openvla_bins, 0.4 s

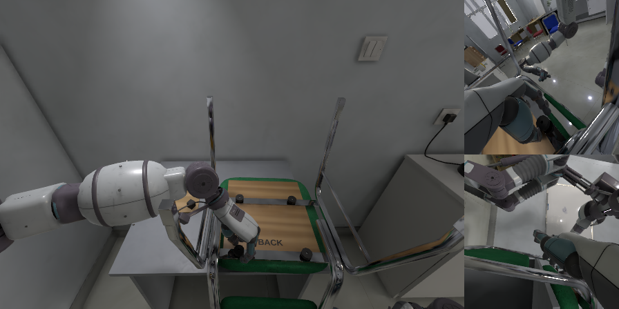R 320 449 582, -69 -6 72, -72 8 -69, 0, tips 83 118 98, 33 101 130, 7 105 137. L 21 279 574, -1 82 57, -94 -20 28, 6, tips 2 -39 153, 42 -77 154, 9 -55 87. Base. Head 0 35. Camera 1399, 0 -81 -58

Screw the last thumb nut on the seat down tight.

128 128 128 128 128 128 0 128 128 128 128 128 128 128 128 128 128 128 128 128 128 128 31 141 128 128 116 128 128 128 128 128 128 128 128 128 128
